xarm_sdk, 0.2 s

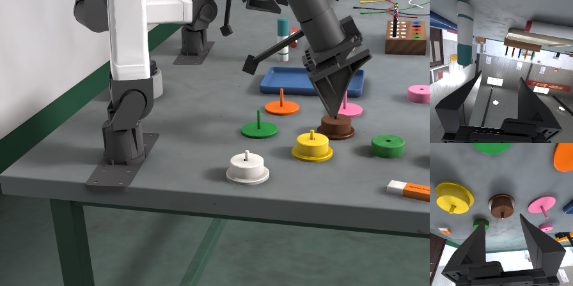R 383 -186 56, 45 3 -89, -11 99 -2, 72. L 268 316 108, 96 -15 -22, 16 99 2, 75. Camera 378 -1216 443, -17 90 -41, 99 16 -5
right.set_servo_cartesian([383.0, -185.9, 56.4, -178.8, 26.6, -173.2])
right.set_gripper_position(814)
left.set_servo_cartesian([267.7, 315.7, 107.9, 175.3, 77.2, 166.1])
left.set_gripper_position(850)

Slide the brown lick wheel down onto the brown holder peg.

right.set_servo_cartesian([371.0, -185.1, 102.3, -180.0, 29.5, -173.5])
left.set_servo_cartesian([267.7, 315.8, 107.8, 175.4, 77.2, 166.2])
